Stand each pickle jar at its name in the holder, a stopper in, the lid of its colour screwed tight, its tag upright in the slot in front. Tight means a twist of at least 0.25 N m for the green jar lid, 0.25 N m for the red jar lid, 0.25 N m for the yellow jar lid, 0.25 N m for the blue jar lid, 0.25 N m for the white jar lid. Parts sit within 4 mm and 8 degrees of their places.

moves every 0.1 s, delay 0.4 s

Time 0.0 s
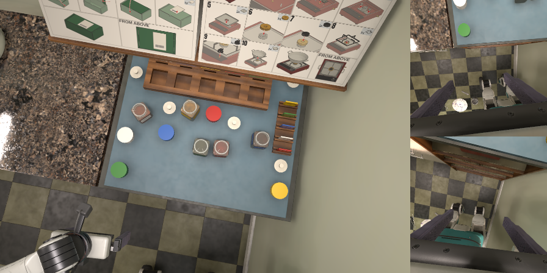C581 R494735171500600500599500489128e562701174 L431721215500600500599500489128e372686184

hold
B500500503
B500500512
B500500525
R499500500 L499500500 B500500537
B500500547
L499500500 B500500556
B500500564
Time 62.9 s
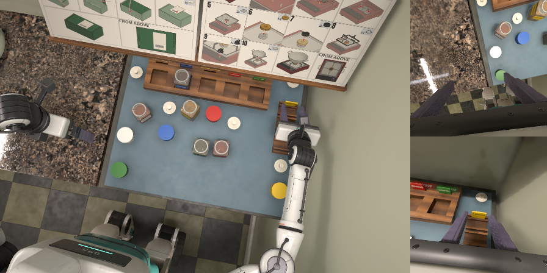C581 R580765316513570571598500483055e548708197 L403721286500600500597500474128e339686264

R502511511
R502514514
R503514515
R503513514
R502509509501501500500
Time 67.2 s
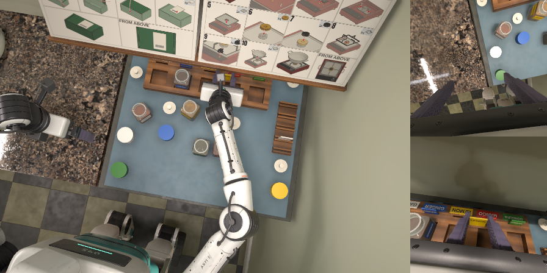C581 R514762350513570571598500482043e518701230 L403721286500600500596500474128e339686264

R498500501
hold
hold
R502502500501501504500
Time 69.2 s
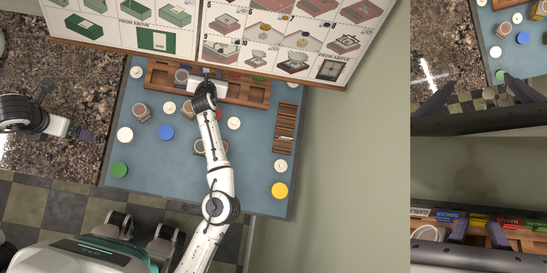C581 R508767355511569572598503481043e512706234 L403721286500600500596500474128e339686264

hold
R500504500
R500508500
R500508500
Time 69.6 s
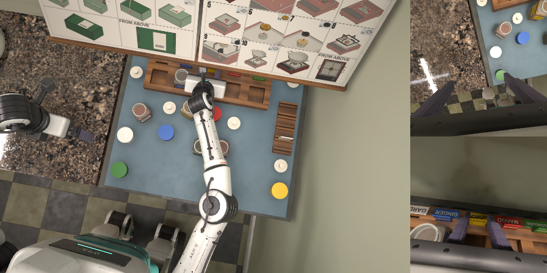C581 R508768355513569571598500481043e511706234 L403721286500600500596500474128e339686264

R500507500
R500505500
R500503500
hold
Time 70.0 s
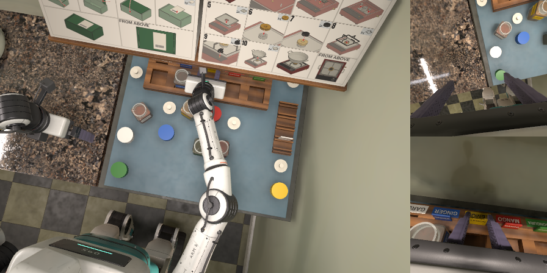C581 R508770355513569571598500481043e511707235 L403721286500600500596500474128e339686264

hold
R500500500500500500514
R500500500500500500512
hold
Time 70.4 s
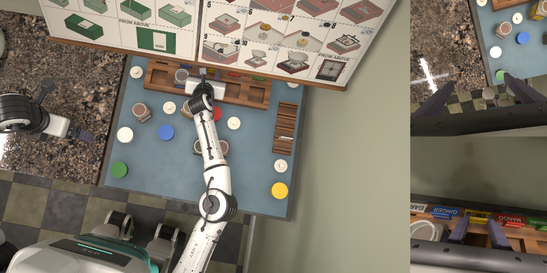C581 R508771355513569571598501481043e511708235 L403721286500600500596500474128e339686264

hold
hold
hold
hold
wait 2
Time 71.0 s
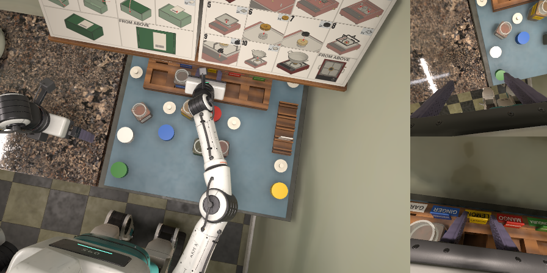C581 R508771355513569571598500481057e511708235 L403721286500600500596500474128e339686264

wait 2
R499498497
R499494494
R499488489e509482492
R497484483
R497480479e519480484
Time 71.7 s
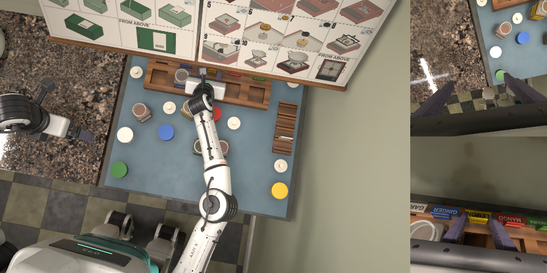C581 R507771355513569571598501481055e511708234 L403721286500600500596500474128e339686264

R502479476e523484481
R519481470
R535486465499500500500
R544493463
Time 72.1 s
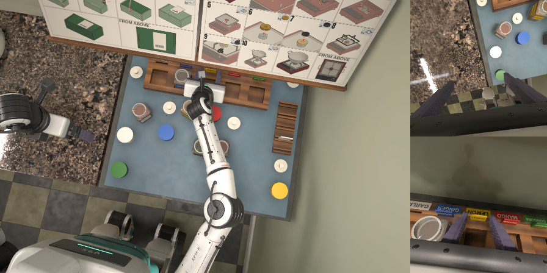C581 R507764348514569571598500481055e517699230 L403721286500600500596500474128e339686264

R547499463
R547502462
R546503462499500500500
R545505461
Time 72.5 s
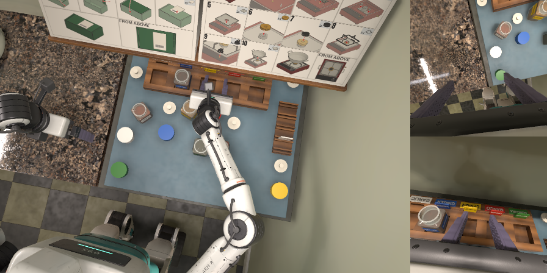C581 R517758335514569571598500481055e532694216 L403721286500600500596500474128e339687264

R545506460
R544506460499499500500
R543507460
R542507460
